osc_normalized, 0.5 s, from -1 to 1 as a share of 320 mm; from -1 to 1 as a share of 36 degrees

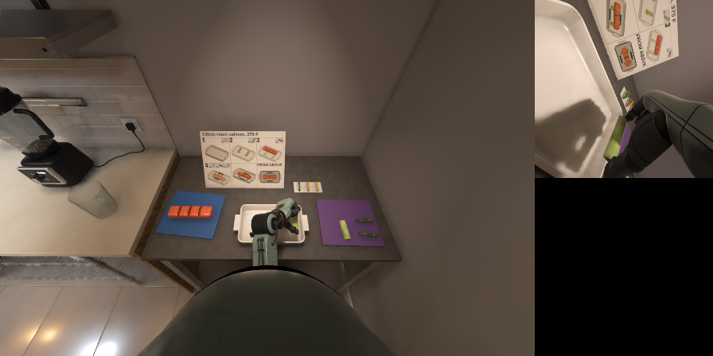R 523 -119 947, -1 -61 -80, 100 -4 2, 60, tips 19 3 150, 20 109 152, 8 54 76, -14 51 67. Base. Head 0 50. Camera 107 0 1724, 64 0 -77, 0 -100 0

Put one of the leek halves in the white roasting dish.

[0.039, 0.362, -0.007, -0.001, 0.000, 0.034, 0.24, -0.002, 0.005, -0.002, 0.000, -0.003, 0.000, 0.000, 0.000, 0.000, 0.000, 0.000, 0.000, 0.000, 0.000, 0.000, 0.000, 0.000]
